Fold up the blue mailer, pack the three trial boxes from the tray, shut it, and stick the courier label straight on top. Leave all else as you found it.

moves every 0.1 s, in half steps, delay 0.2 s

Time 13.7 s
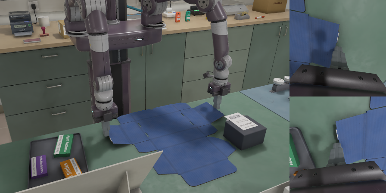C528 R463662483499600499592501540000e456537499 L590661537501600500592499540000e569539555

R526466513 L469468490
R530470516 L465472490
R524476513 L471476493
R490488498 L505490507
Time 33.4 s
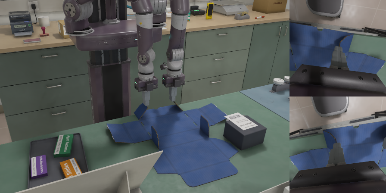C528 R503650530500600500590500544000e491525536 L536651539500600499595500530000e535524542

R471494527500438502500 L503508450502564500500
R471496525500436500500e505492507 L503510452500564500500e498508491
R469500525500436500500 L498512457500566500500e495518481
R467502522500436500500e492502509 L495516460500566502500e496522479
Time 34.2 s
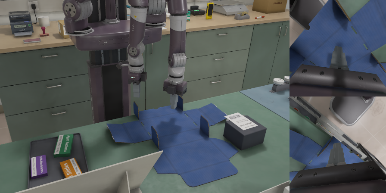C528 R491649539501600500517500599000e490522539 L536656520500600500579500439000e531531536

R480534507500436502500 L491526474498564500500
R489548504500440500500 L490526476498562500500
R496534501500462500500 L493516484500538500500
L497504495500512500500
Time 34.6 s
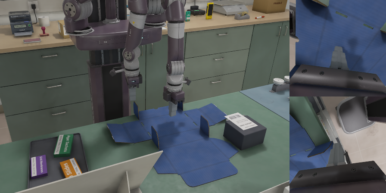C528 R487657540500600501470499595000e492530538 L534662514500600500541500409000e529538533

R498498502
hold
hold
hold
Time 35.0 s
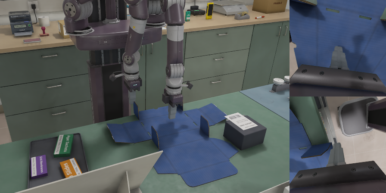C528 R487658540500600500464500593000e492531538 L534663513500600500536500407000e529539533

R501506492 L500510502500500500540
R505512485 L500522502500500500540
R507510485 L500524502498500500540
R504502489 L500522502498500500540
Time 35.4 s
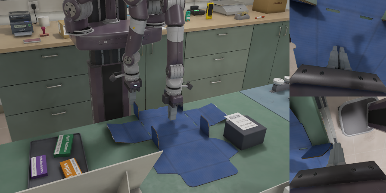C528 R488660538500600500465499594000e492533536 L534665513500600500536500407037e529541533

R502496490 L500520502500500500537
R502492490 L498520502
R504484487 L498522502
R508476481
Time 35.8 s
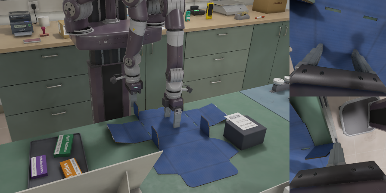C528 R488659536500600500465500594000e491533534 L534668513500600499536499407084e530544532

R509472475500500500500
R512472470
R515472462
R518476459
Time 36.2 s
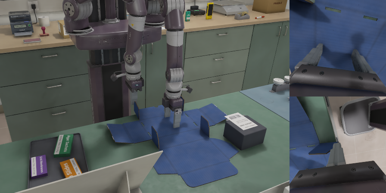C528 R490654532500600501465499593000e489527532 L534668513500600499536499407084e529544532

R520482455
R521488451
R521494451
R521502453
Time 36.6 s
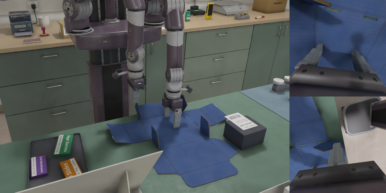C528 R493649524499600500465499593000e486523528 L534668513500600499536499407084e529544532

R519508455
R515514460
R512516468
R509518473
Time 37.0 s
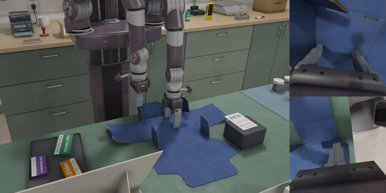C528 R496649515500600500464500593000e484524523 L534668513500600499536499407084e529544532

R505514485
R501510496500500500500
R498510500
hold
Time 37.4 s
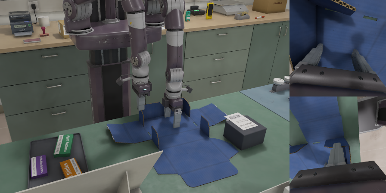C528 R498650511500600500464500593000e484526522 L534668513500600499536499407084e529544532

L498518502500500500464
L498500502
L500474502
L497432504
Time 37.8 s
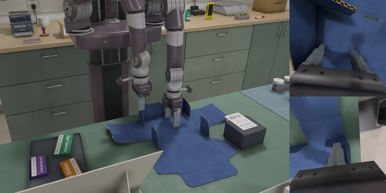C528 R498650511501600499465501593000e484526522 L534668513500600499536499407048e529544532

L494406511
L489408526
Re495512507 L484426542502500500500e496456513
R497508506 L476456563e489448518
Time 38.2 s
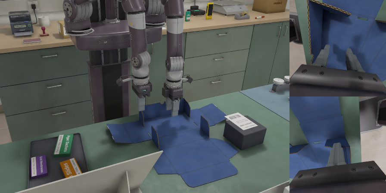C528 R498650511501600500464501593000e484526522 L533651516500600499536499407048e528527536

L472486576e487472518
L477518559
L488546532
L497570508
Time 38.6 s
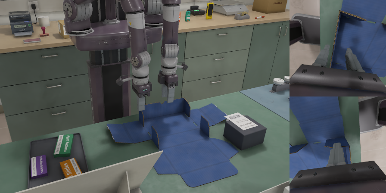C528 R498650511500600500464501593000e483526523 L528648529500600499536499407048e526522539

L501584494
L501572494
L500550498
L500524500
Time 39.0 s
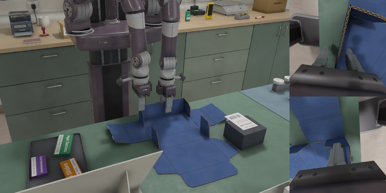C528 R498650511500600500464500593000e483526523 L528664529500600500536500407048e526537535

L500506502
hold
L500500500
R497506506502500500540 L500500500500500500460
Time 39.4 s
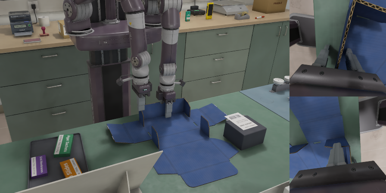C528 R498650511501600500464501593000e483526523 L528667529500600500536500407048e527541534

R497498506502500500540 L500498500500500500460
R500490498500500500540 L500498502500500500468
R512488468500500500540
R524488435500500500531 L498500500500498500497
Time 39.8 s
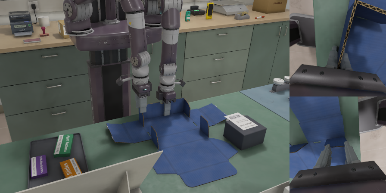C528 R498650510501600500464500593051e483525523 L528667529500600500535500406008e527540534

R531492418
R532494412
R532492414
R532492414
